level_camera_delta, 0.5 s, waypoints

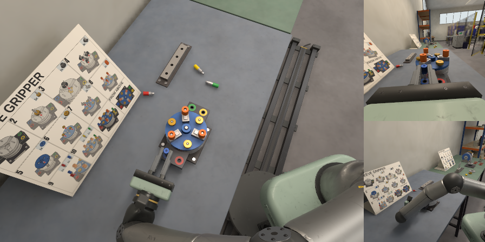R -43 587 148, 35 2 94, 94 -3 -35, 16. Base. Camera 686, 1 92 39, 100 -1 0

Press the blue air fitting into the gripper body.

R500502501500500500484 B500500500
